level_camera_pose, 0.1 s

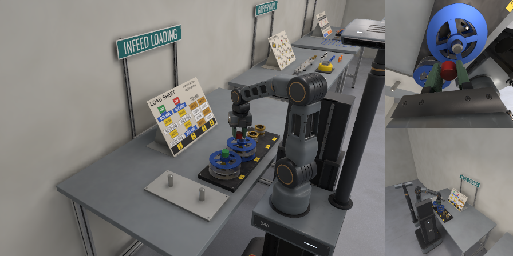R 202 675 1176, 0 100 -1, 100 1 9, 31. Base. Camera 824, -1 48 88, 100 1 0
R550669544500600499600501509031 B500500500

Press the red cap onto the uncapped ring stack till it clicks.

R556669547500600499600500510018
